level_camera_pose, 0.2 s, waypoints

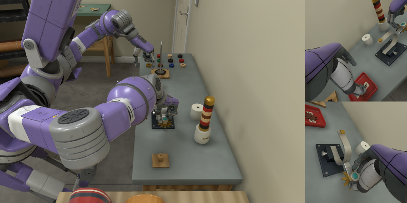R 58 533 628, 1 100 -1, 73 0 68, 29, tips 15 25 124, 24 69 125, 6 69 125, -10 40 66. L -28 444 897, 0 100 0, -97 0 23, 38, tips 15 -11 124, 15 -83 125, 6 -43 74, -10 -40 66. Base. Camera 629, 1 59 81, 100 -2 0
R515633407501600499573500568029t500500500i500500500m500500500r500500500 L493611474500600500403500523038t500500500i500500500m500500500r500500500 B500500500

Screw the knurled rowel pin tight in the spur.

R515633407500600500565500576022t500502500i500495500m500493500 Lr500500499
